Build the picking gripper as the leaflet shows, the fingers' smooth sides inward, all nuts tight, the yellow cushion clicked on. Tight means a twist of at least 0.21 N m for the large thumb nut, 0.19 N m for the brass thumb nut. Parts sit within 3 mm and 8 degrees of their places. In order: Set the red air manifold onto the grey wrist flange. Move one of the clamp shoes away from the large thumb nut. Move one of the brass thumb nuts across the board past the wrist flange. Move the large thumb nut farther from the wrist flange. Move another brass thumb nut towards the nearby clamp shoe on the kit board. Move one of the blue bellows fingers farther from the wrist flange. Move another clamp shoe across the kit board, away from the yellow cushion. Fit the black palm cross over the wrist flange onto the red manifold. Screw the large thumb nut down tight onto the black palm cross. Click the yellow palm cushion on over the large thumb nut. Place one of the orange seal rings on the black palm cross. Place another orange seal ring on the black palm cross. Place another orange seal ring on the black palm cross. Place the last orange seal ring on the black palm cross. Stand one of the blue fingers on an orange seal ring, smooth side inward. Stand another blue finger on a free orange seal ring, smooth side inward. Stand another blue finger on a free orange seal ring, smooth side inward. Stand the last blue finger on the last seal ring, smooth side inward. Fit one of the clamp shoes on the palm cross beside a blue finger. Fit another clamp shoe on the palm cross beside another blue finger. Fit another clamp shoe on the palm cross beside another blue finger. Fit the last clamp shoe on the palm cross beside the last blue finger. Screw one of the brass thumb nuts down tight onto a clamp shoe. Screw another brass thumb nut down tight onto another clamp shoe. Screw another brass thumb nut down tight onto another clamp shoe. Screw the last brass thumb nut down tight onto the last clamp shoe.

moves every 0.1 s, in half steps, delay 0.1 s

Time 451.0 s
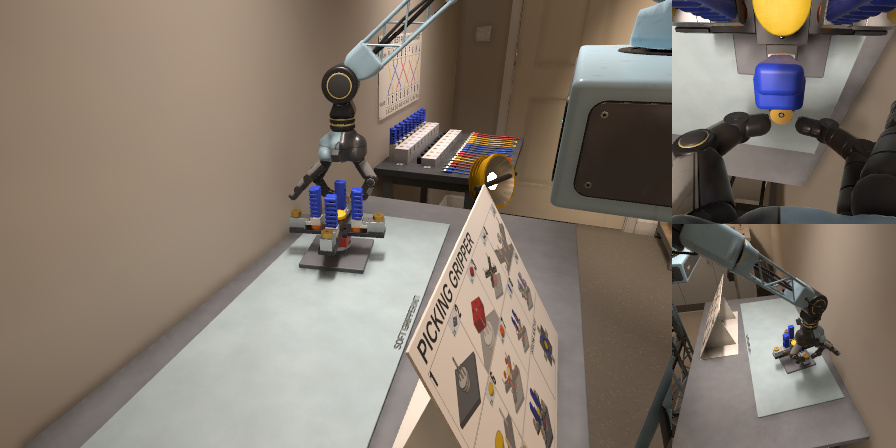C525 R505596496500600500403500525027t500473658i530625657m500523660r470625657e591454473

R495498446
R475500460m500495499
R468500490m500494498e473506502
R483498532e492520505
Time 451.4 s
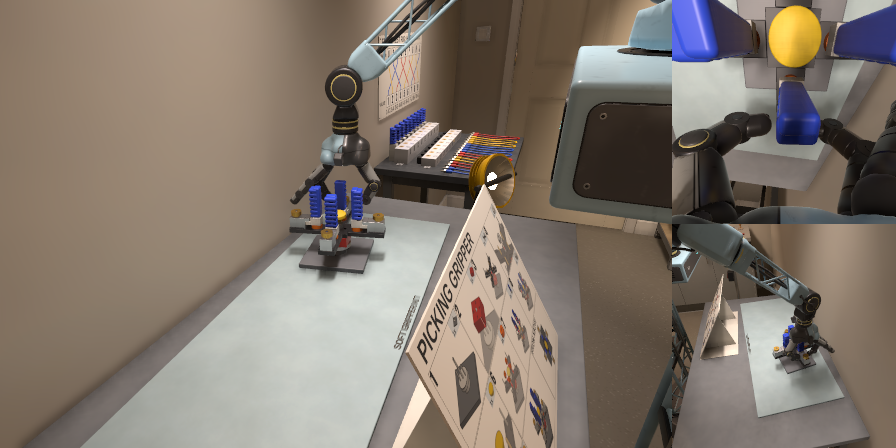C525 R505596489500600500403500525029t500473658i530625657m500526661r470625657e590452473

R506500552m500499500e511522504
R527500541
R532500505m500501500
R518500466
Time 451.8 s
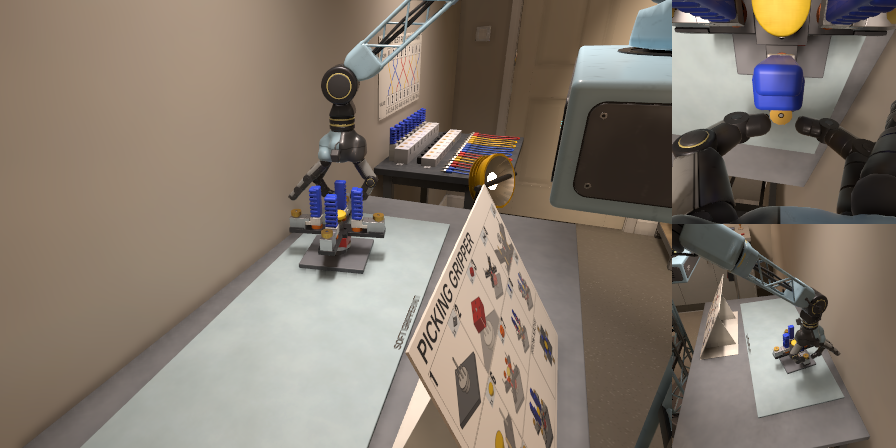C525 R505596496500600500403500525027t500473658i530625657m500523660r470625657e591455473

R497498447e493480496
R484498467m500495499e487494499
R483494501m500494498e487504502
R488494516m500495498
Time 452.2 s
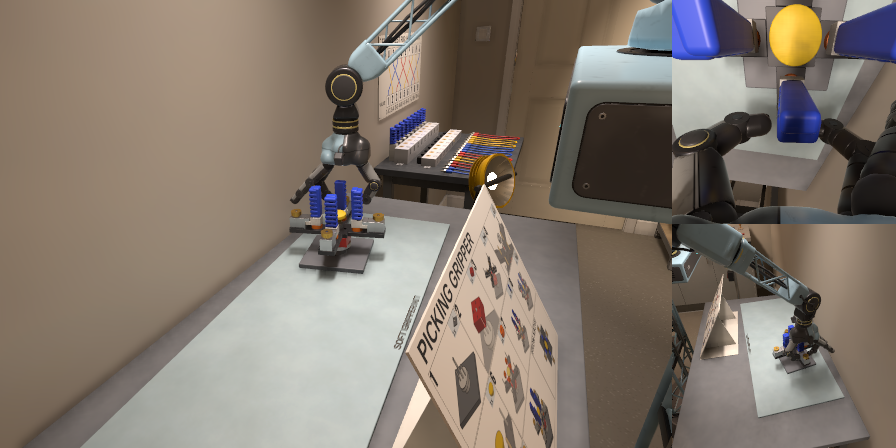C525 R505596490500600500403500525030t500473658i530625657m500527661r470625657e591452473

Rm500498499
Rm500501500
hold
R501500498
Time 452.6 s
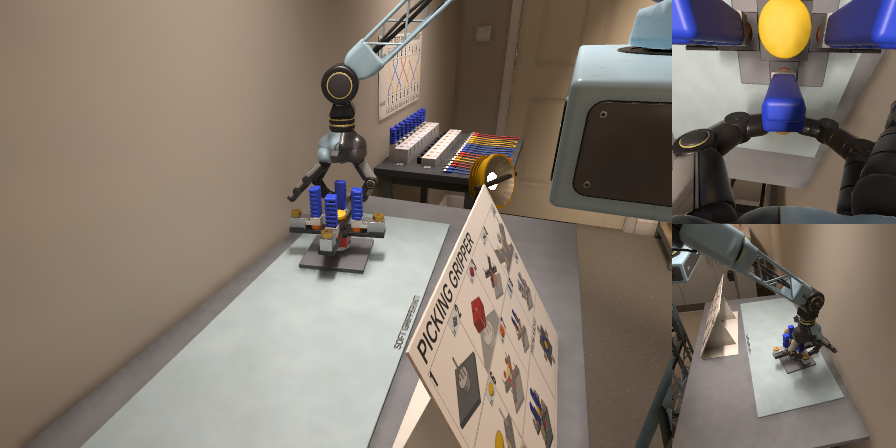C525 R504595492500600500403500525026t500474658i530625657m500523659r470625657e590452473

R499500490
R494500483
R489504487
R490508501
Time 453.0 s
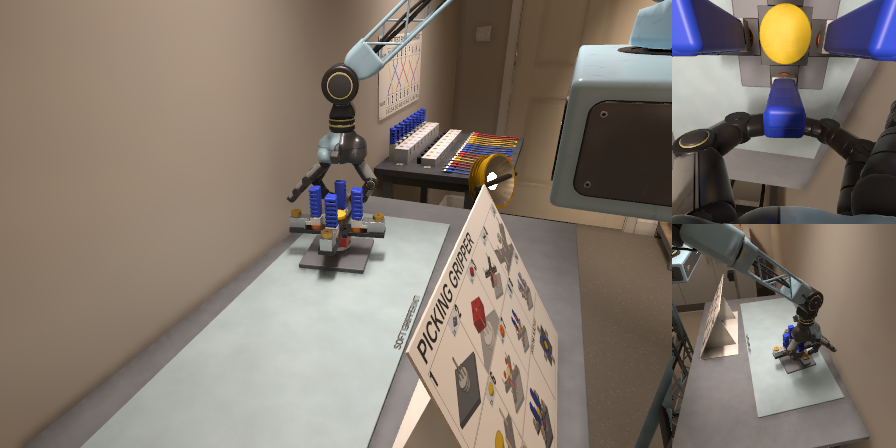C525 R504595490500600500403500525027t500474658i530625657m500524660r470625657e590452473

R500508531
R513504552e517518503
R527502544e530512501
R533502508e529500499
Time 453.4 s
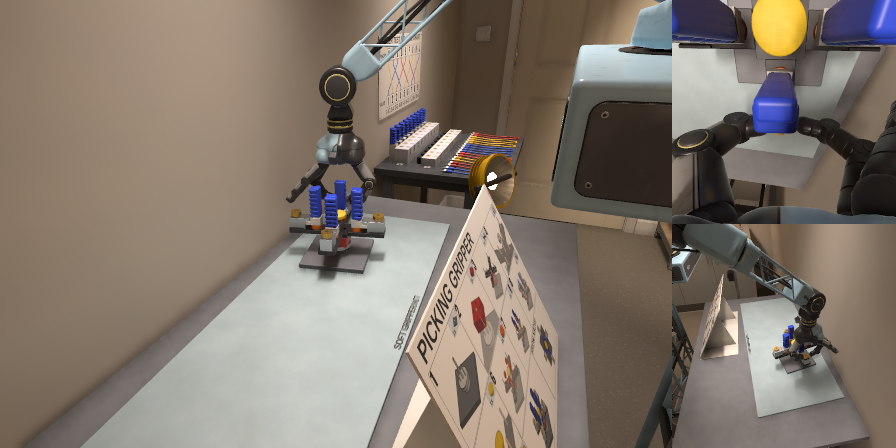C525 R504596494500600500403500525028t500472658i530625657m500524660r470625657e589454473

R518498466e512482496
R495498446m500499500e490482497
R475502460m500495499e477494500
R468500490m500494498e473506502
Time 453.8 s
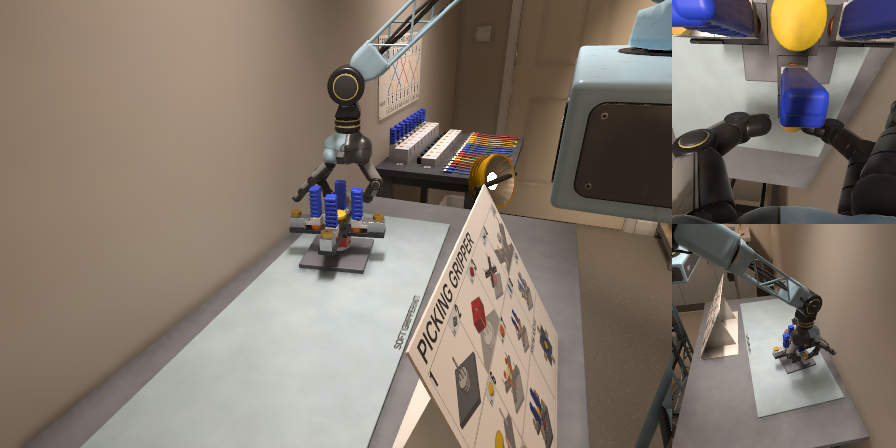C525 R506596491500600500403500525032t500473658i530625657m500529661r470625657e592452473

R483498532m500497499e489512503
R506500552m500499500e510518503
R528500540
R534500506t500502499m500501500
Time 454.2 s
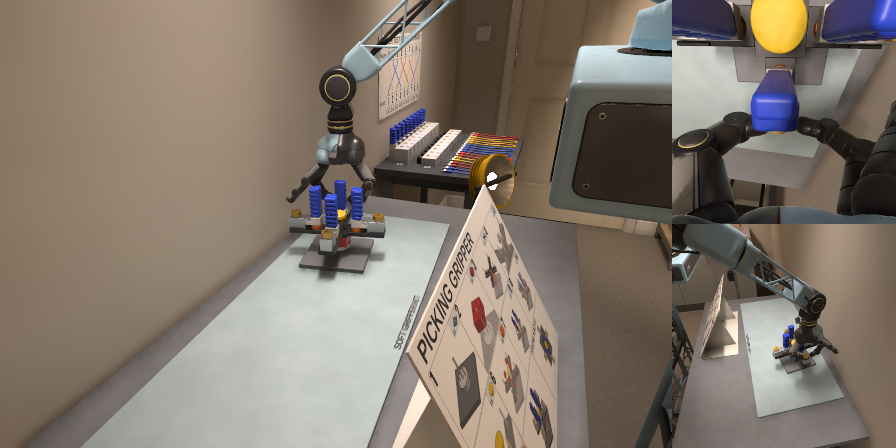C525 R504596495500600500403500525028t500472659i530625657m500523660r470625657e590454473

R516500465
R495500446e490484497
R476502458m500495499e477496500
R468500490m500494498e473508502
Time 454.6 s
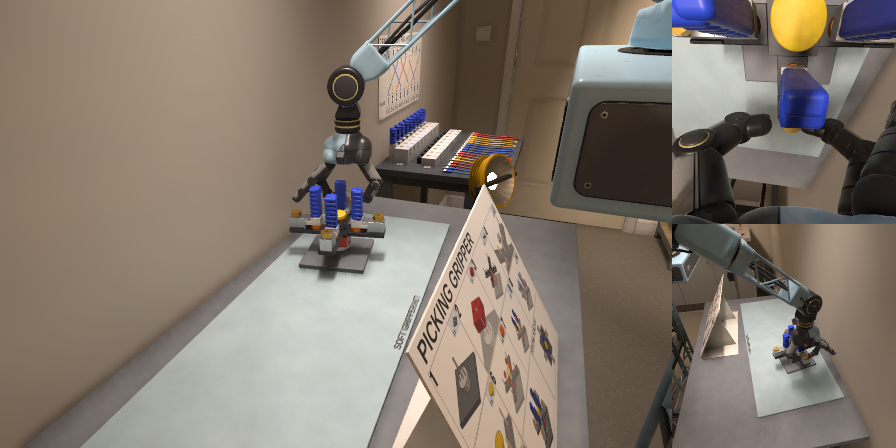C525 R506597491500600500403500525032t500474658i530625657m500529661r470625657e592452473

R482498531e491516504
R505500554m500499500e510518503
R527500541e525508501
R534500506m500501500e527494498
